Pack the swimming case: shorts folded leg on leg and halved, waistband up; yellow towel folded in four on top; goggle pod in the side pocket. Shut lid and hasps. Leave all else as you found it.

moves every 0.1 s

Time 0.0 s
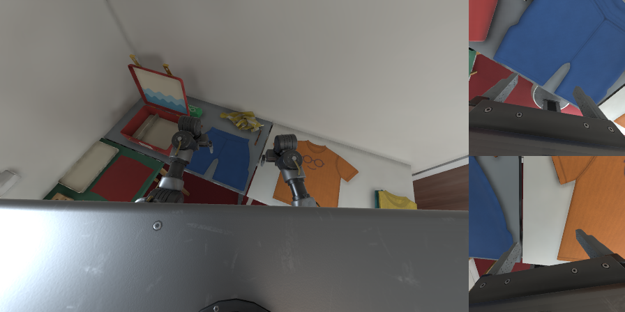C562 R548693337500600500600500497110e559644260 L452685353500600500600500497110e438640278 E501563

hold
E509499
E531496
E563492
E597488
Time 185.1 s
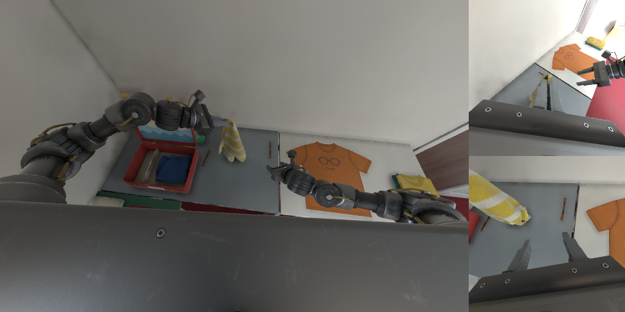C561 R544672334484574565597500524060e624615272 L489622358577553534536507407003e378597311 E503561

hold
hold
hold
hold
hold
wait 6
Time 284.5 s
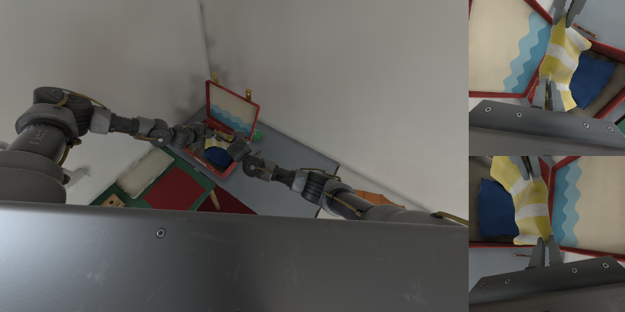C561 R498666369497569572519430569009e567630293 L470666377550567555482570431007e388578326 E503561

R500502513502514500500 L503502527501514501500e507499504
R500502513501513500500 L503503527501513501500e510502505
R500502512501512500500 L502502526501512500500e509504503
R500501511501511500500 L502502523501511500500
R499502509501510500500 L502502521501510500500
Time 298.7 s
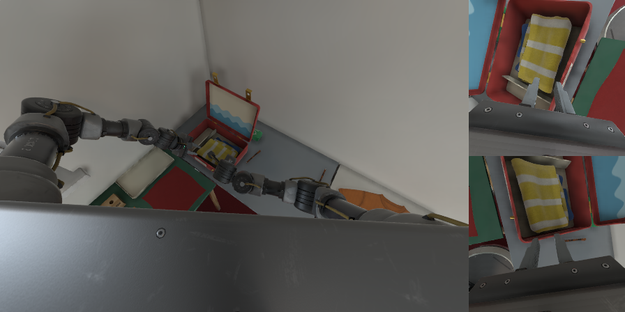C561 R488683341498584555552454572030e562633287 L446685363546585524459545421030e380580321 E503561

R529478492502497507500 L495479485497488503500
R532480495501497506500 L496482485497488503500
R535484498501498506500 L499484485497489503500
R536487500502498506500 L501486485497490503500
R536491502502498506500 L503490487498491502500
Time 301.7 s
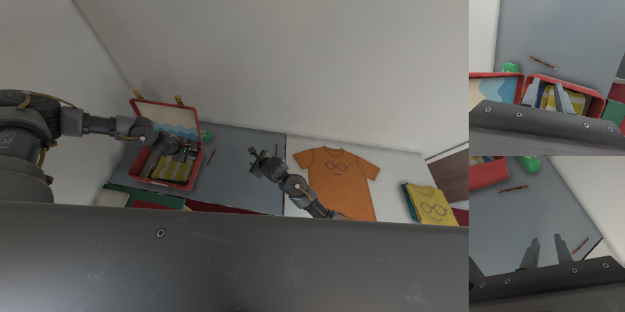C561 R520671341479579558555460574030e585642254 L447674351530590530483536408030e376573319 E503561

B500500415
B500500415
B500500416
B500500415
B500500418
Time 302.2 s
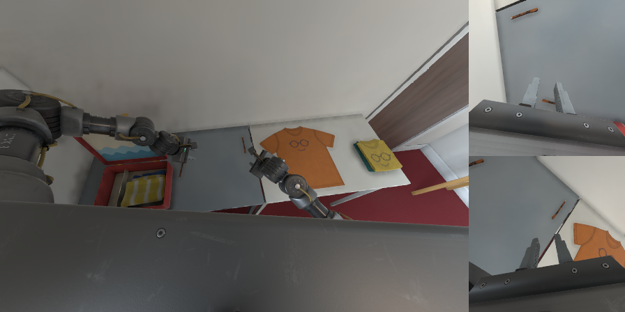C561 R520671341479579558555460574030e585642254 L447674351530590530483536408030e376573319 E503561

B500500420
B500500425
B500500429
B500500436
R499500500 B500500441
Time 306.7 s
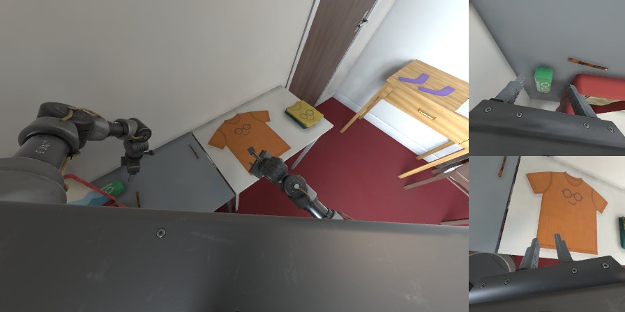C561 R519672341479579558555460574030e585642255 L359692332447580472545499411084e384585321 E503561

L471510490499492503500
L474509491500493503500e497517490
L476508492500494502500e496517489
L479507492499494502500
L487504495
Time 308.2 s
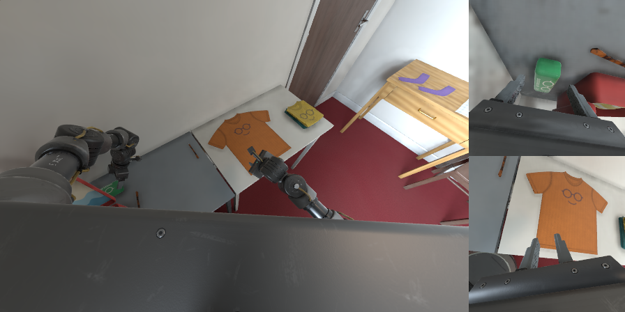C561 R519671341479579558555460574030e585642255 L340701325448577464556500417084e385598314 E503561

L483516489
L484517489
L485517489
L486518489
L488516492501500500500
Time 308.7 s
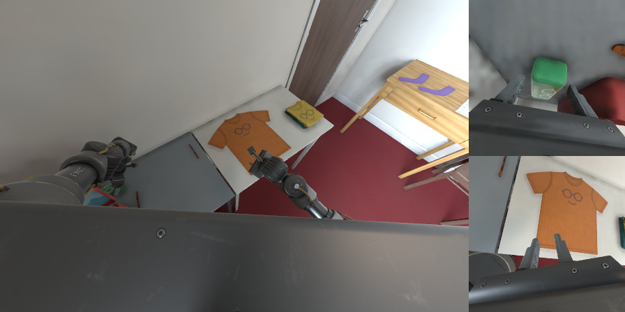C561 R519671341479579558555460574030e585642255 L333710319448578464557500418084e392611309 E503561

L490513495
L493508496e501507493
L497505497e498501497
hold
hold
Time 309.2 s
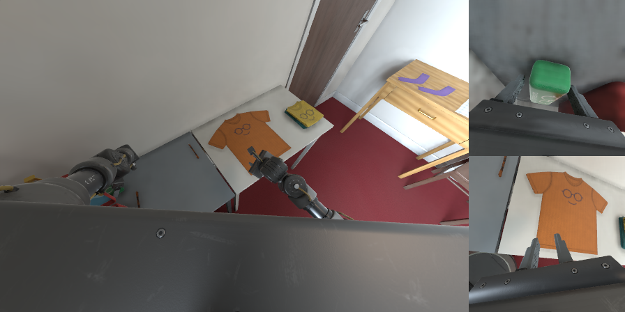C561 R519672341479579558555460574030e585642255 L330713318448578464557500418084e395616305 E503561

hold
L500499500500500500495
hold
L500500500500500500495
L500500500500500500495
hold
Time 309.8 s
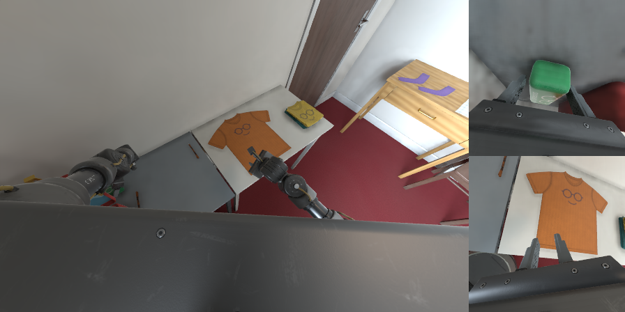C561 R519672341479579558555460574030e585642255 L330713318448578464557500418075e395616305 E503561

L500499500500500500495
L500500500500500500495
hold
L500500499500500500495
L500500499500500500495
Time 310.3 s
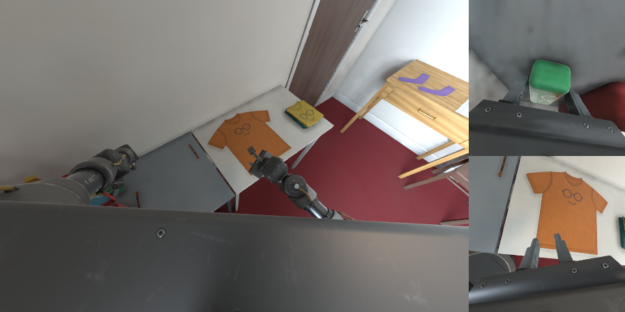C561 R519672341479579558555460574030e585642255 L330713318448578464557500418064e395616305 E503561

hold
L500500500500500500495
hold
L500500500500500500495
hold
L500500500500500500495
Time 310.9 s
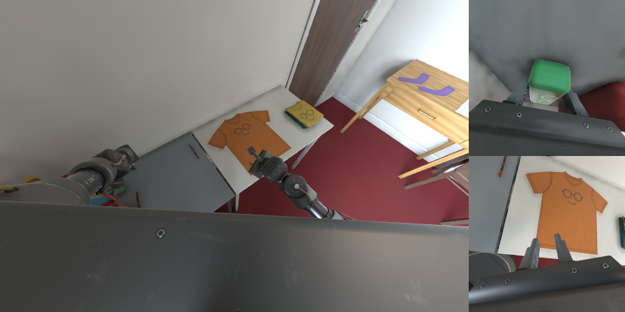C561 R519672341479579558555460574030e585642255 L330713317448578464557500418062e395617305 E503561

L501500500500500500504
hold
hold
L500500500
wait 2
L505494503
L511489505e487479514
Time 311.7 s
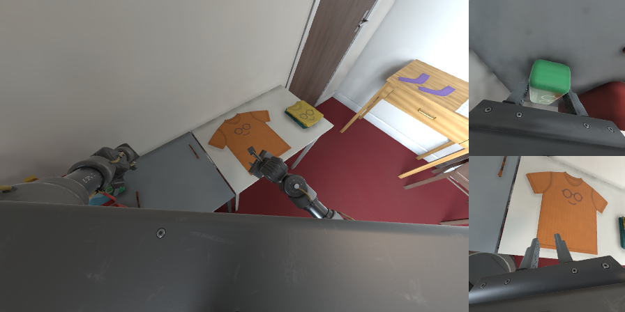C561 R519672341479579558555460574030e585642255 L332712318448578464557500418061e395615306 E503561

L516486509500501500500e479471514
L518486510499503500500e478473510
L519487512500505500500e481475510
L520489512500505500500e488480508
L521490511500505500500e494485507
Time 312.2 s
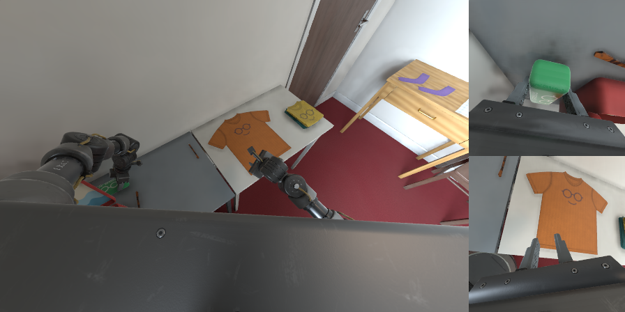C561 R519671341479579558555460574030e585642255 L341706324446578468552500414061e386603312 E503561

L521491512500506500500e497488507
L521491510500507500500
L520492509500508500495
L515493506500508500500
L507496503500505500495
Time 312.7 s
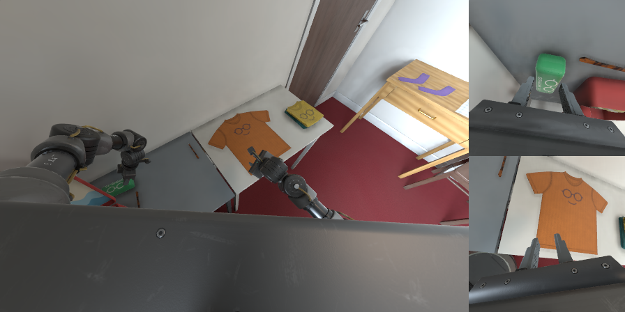C561 R519672341479579558555460574030e585642255 L350702328442578475540500409046e383597314 E503561

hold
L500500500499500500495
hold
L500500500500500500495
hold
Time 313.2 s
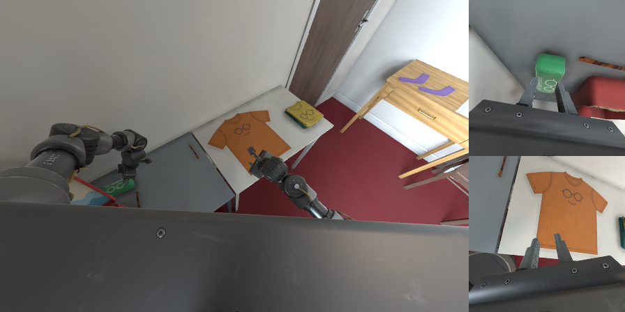C561 R519672341479579558555460574030e585642255 L350702328442578475540500408036e383596314 E503561

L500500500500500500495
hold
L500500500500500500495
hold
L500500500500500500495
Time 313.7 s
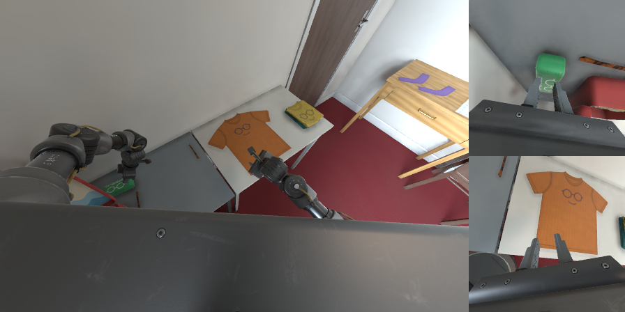C561 R519672341479579558555460574030e585642255 L350702328442578475540500408021e383596314 E503561

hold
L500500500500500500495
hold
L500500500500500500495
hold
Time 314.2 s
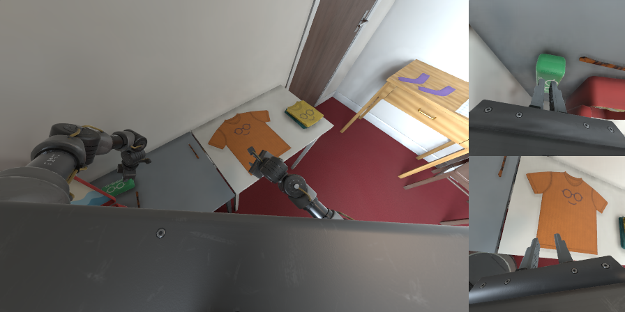C561 R519672341479579558555460574030e585642255 L350702328442578475540500408011e383596314 E503561

L500500499500500500497
hold
L500499500500500500540
L499500499500499499540
L497500498501499498540
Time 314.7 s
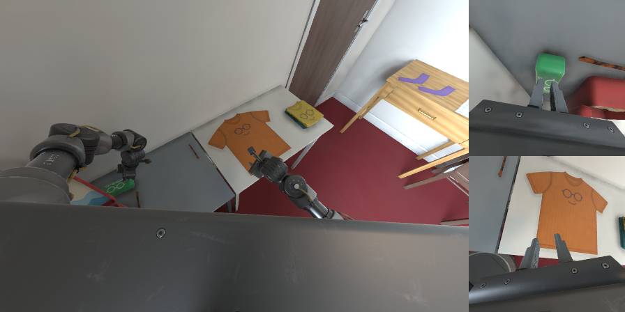C561 R519672341479579558555460574030e585642255 L349702328443578474541500409021e383596314 E503561

L495500497502498497540
L494500497502498496540
L492500495502497496540
L492500495502497496527
L492500495502496496500
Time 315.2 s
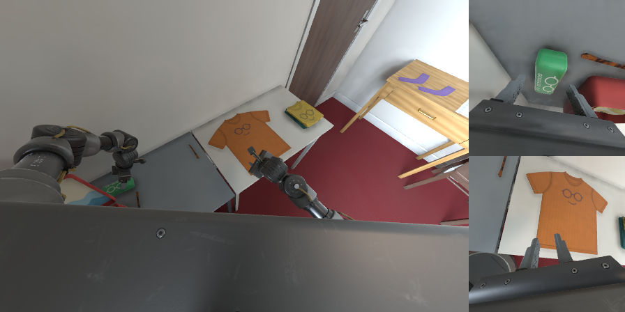C561 R519672341479579558555460574030e585642255 L346702326449582475544500410084e377594311 E503561

L493500496502497495500
L493500496502497496500
L495500496502498497500
hold
hold
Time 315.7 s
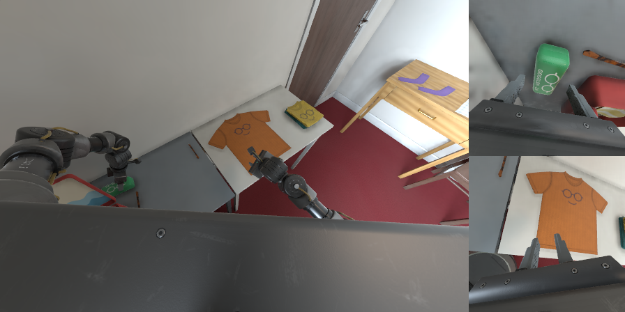C561 R519672341479579558555460574030e585642255 L343702324454586475548500412084e372592308 E503561

L500499500500500499500
hold
hold
L496508497
L492517495501500499500
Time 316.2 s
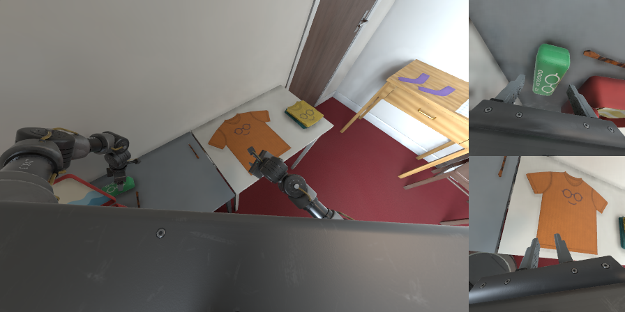C561 R519672341479579558555460574030e585642255 L342704324455586475548500412084e372592308 E503561

L489522493501500498500
L489521494502500497500
L490521494
L491520494501500498500
L494513496
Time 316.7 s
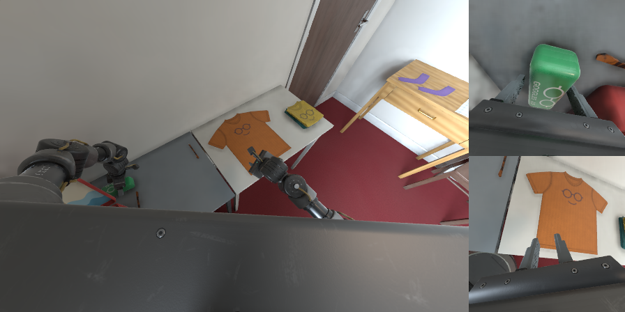C561 R519672341479579558555460574030e585642255 L337714321459588477548500412084e376601305 E503561

hold
hold
hold
L500500500501500500492
hold
L500500500500500500492
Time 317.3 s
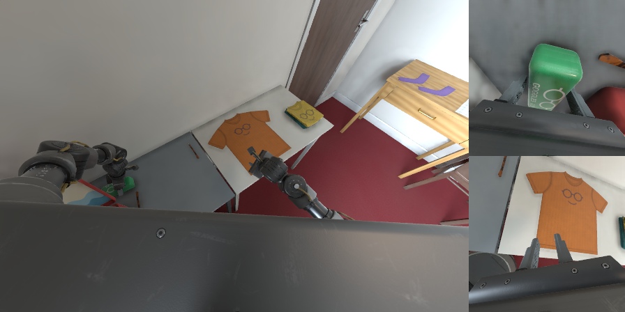C561 R519672341479579558555460574030e585642255 L337715321459588478548500412071e376602304 E503561

hold
L501499500500500500492
L500499500
L500499500500500500492
hold
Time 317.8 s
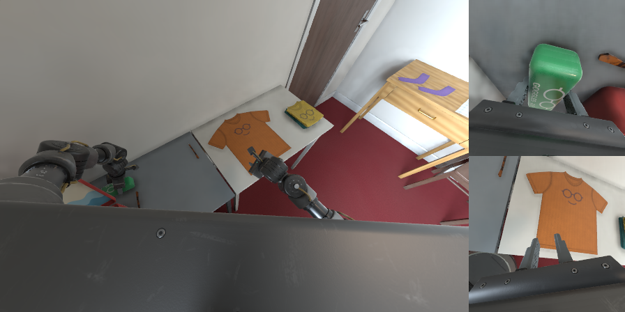C561 R519672341479579558555460574030e585642255 L337715321459588478548500412061e376602304 E503561

hold
hold
L500500500500500500492
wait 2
L501498500
L503495501
L504491502
L505489503
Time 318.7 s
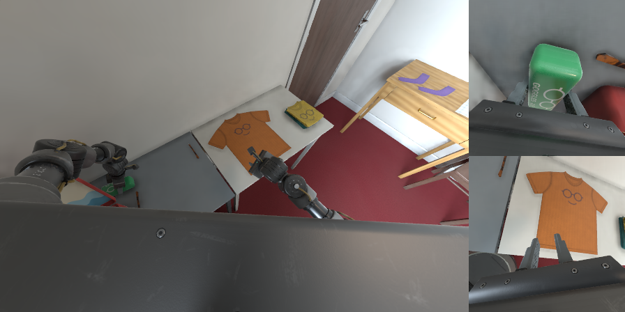C561 R519672341479579558555460574030e585642255 L338713321459588478548500412061e374600304 E503561

L505488503
L505488503
L505490502
L504491502
hold
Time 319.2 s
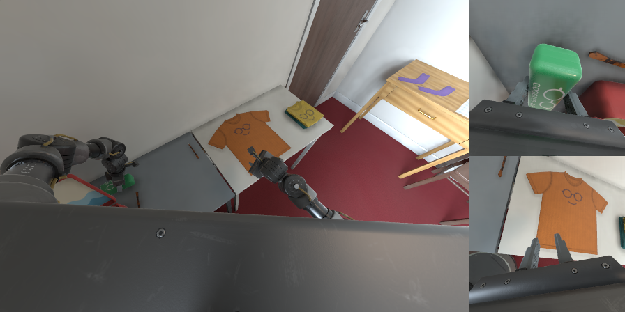C561 R519672341479579558555460574030e585642255 L340708322459588478548500412061e371595305 E503561

hold
hold
L506497502500502500500
L511494505500504500500
L515492507500505500500
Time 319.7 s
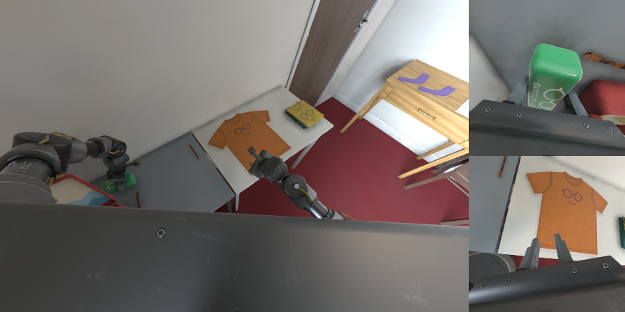C561 R519672341479579558555460574030e585642255 L343706324458588479545500411061e370593305 E503561

L516492508500505500500
L517492508500506500500e501492507
L518492508500507500500e502491508
L518492507500507500500
L519491506500508500500
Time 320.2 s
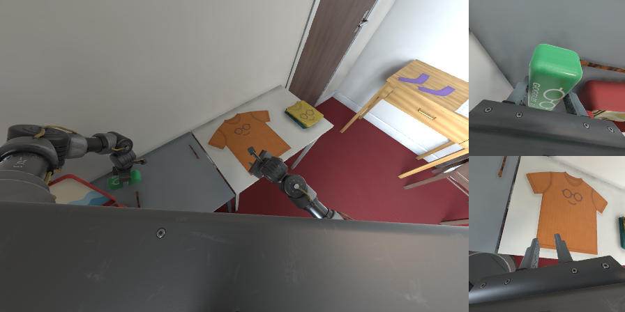C561 R519672341479579558555460574030e585642255 L351702327456588484535500406061e370589308 E503561

L519491506500510500500
L518491505500513500500
L518492504499515500500
L518492503499515500500
L518491504500516500500
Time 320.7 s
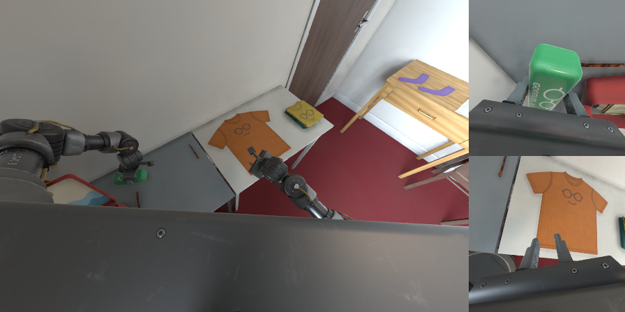C561 R519672341479579558555460574030e585642255 L361698330453588494512500401061e370586309 E503561

L518491503500516500500
L518492502500517500500
L519492502500517500500
L520493502500518500500
L521493502500519500500
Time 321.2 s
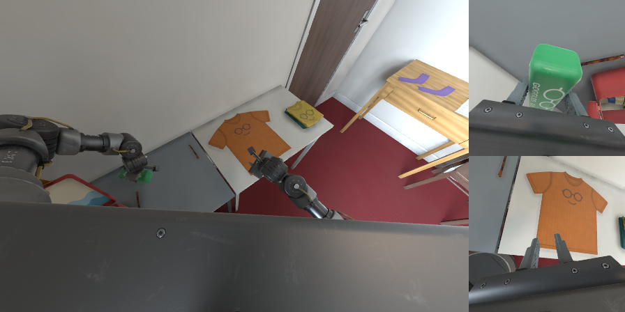C561 R519672341479579558555460574030e585642255 L370695331454588508482500402061e369583310 E503561

L521494502500520500500e495499496
L521494502500520500500
L520494501500520500500
L520494501500521500500
L520495501500521500500e493499493
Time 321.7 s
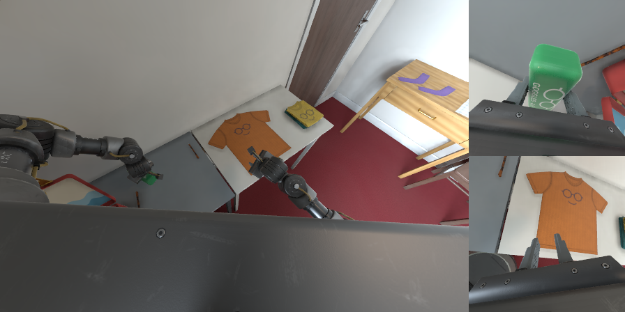C561 R519672341479579558555460574030e585642255 L380692332459588524449499414061e367582309 E503561

L521495501500520499500e492500491
L520495500500520499500
L520495500500520500500e491498492
L520496500500520500500e490500489
L521496500501520500500
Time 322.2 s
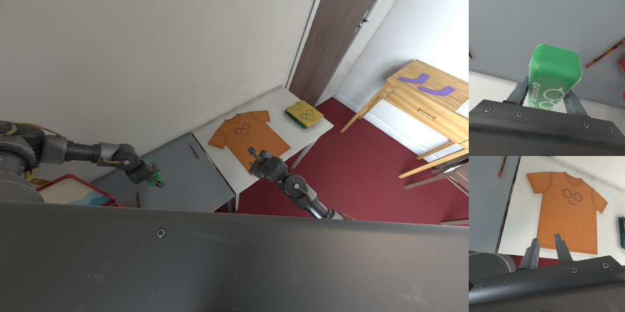C561 R519672341479579558555460574030e585642255 L390689332470588536423499436061e363582305 E503561

L520496499501520500500e490499489
L519496498500519500500e489499488
L519496498500519499500e492499489
L519496498500518499500e492499489
L518496498500518500500e492501489
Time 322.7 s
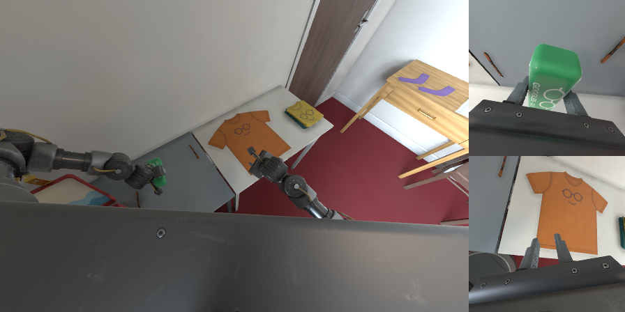C561 R519672341479579558555460574030e585642255 L400688331483588544407500464061e359581300 E503561

L518497497500517500500e494503490
L518497497500517500500e494503490
L517497497500516499500e494503489
L515497497500515499500
L514497497500514500500
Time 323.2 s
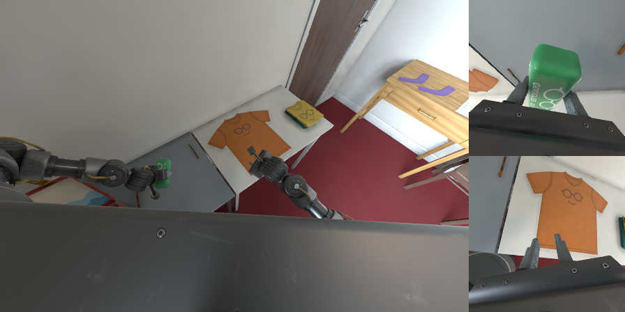C561 R519671341479579558555460574030e585642255 L407686330496588546400500490061e356582295 E503561

L514498496500513500500
L515498496500513500500
L513498496500512500500e498502495
L512498497501511500500e497504492
L510498497501510500500e497503493
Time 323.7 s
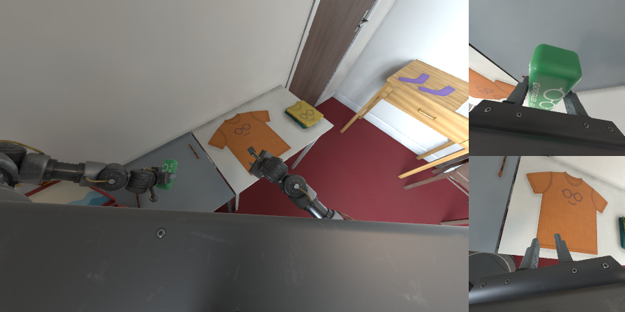C561 R519672341479579558555460574030e585642255 L414686328505588547401500511061e356583293 E503561

L509498497500509500500e499502497
hold
L503499500
hold
hold
hold
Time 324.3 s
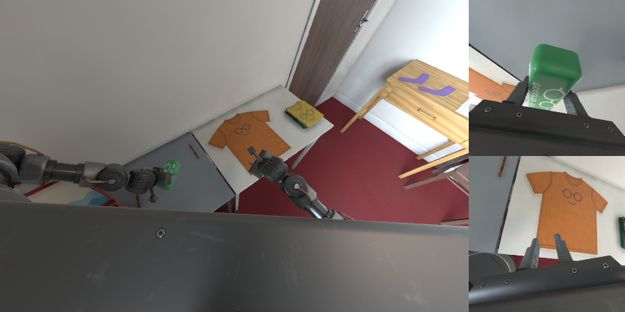C561 R519672341479579558555460574030e585642255 L416685328508588546401500517061e355584293 E503561

B500500502
B500500508
B500500517
B500500527
L499500499 B500500536
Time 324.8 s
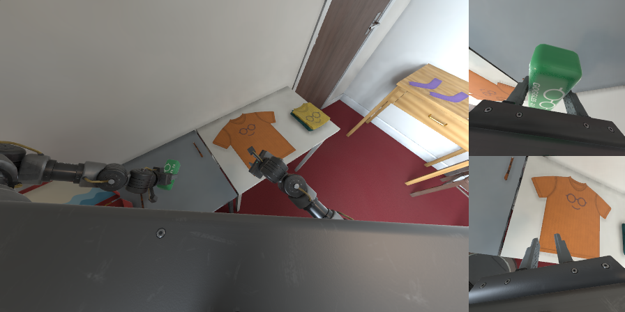C561 R519672341479579558555460574030e585642253 L416685328508588546401500517061e356584294 E503561

B500500545
R499500500 L499500499 B500500552
R499500500 L499500499 B500500558
B500500565
B500500570
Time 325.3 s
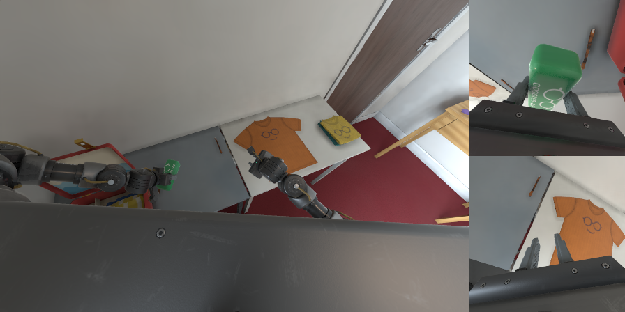C561 R519672341479579558555460574030e585642253 L416685327508588546401500517061e357584296 E503561

B500500576
R499499500 L499499499 B500500579
B500500582
B500500584
R500500499 B500500585
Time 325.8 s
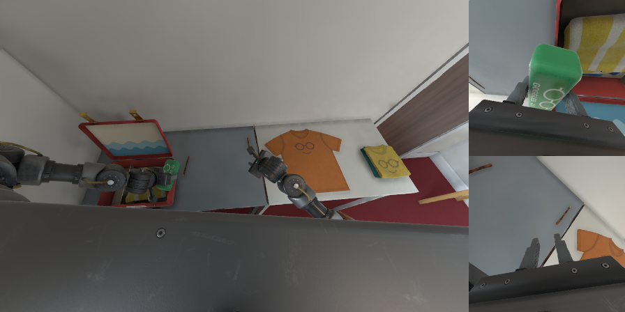C561 R519671341479579558555460574030e586642252 L415685327508588546401500517061e357583296 E503561

B500500584
B500500583
B500500582
B500500578
B500500572
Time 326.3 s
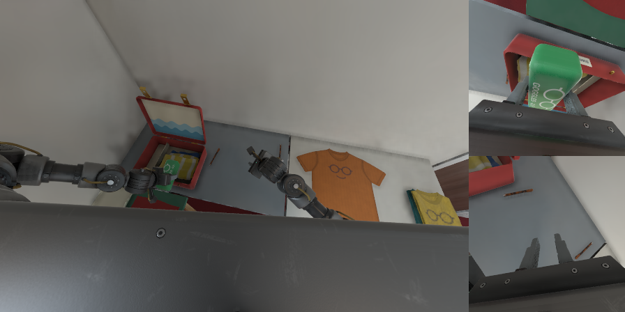C561 R519671341479579558555460574030e586642253 L415685327508588546401500517061e357583296 E503561

B500500567
B500500562
R501500500 B500500554
L501500500 B500500547
R501500500 B500500540
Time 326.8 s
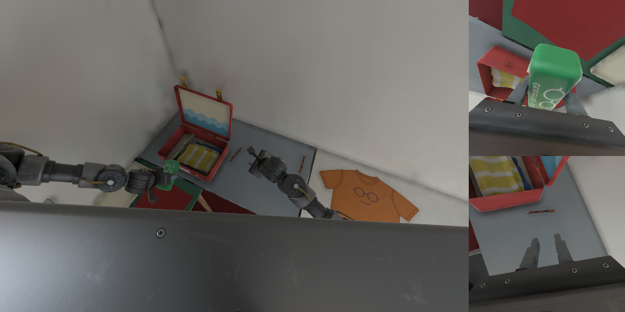C561 R519672341479579558555460574030e585642254 L416685327508588546401500517061e356583294 E503561

L501499501 B500500531
L501499501 B500500521
R502500499 B500500512
L502500500
hold
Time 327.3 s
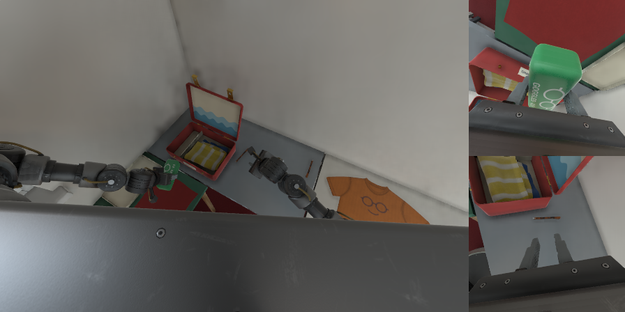C561 R519672341479579558555460574030e585642255 L416685328508588546401500517061e355584292 E503561

hold
hold
L501499507500501500500
L502499516500502500500
L503499523500503500500
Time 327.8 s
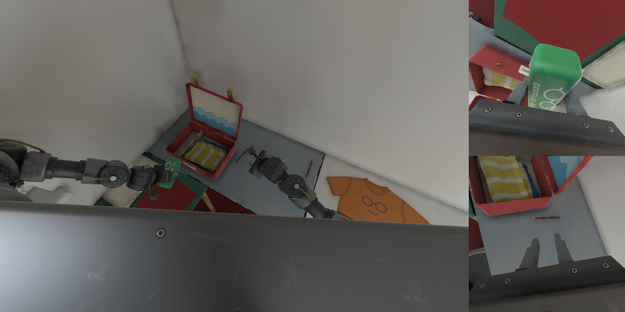C561 R519671341479579558555460574030e585642255 L416685332509588546402500519061e356583294 E503561

L504499526500503500500
L504499528500503500500
L504499530500504500500
L504499533500504500500
L503499535500504500500
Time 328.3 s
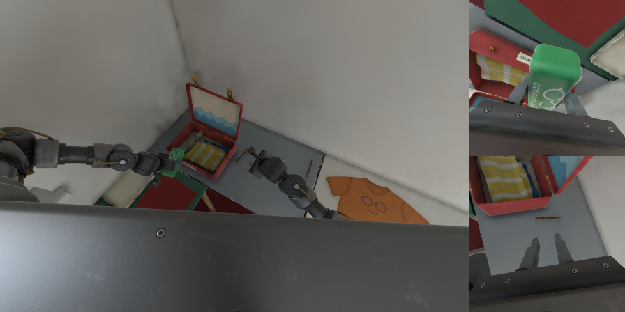C561 R519671341479579558555460574030e585642255 L418685346512588545403500525061e360582301 E503561

L503499536500504500500e513495519
L503499537500505500500
L503499537500505500500
L502499536500505500500
L502499536500505501500
